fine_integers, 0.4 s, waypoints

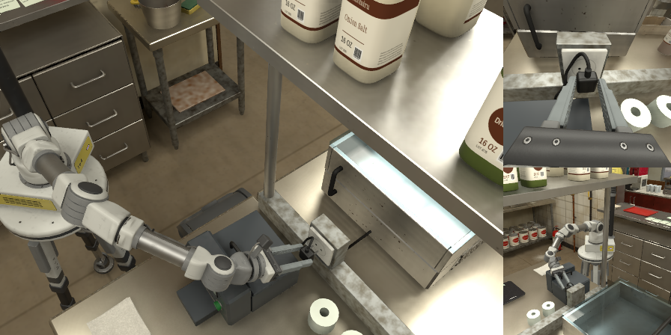R 798 -202 1025, 75 51 -42, 56 -83 1, 37. Camera 748 -754 2051, -9 62 -78, 99 14 0
79792,-20195,102470,-23022,-7165,-14792,3669

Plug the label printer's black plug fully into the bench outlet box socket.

80081,-20005,102446,-23022,-7072,-14806,0
